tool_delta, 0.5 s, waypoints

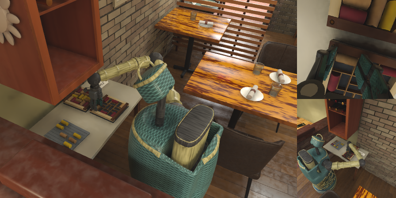R -314 1151 1286, -1 100 -1, 47 1 88, 54. Base. Camera 1202, 3 64 77, 100 -5 0

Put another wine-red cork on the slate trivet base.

R495461473500500485505 B500500500
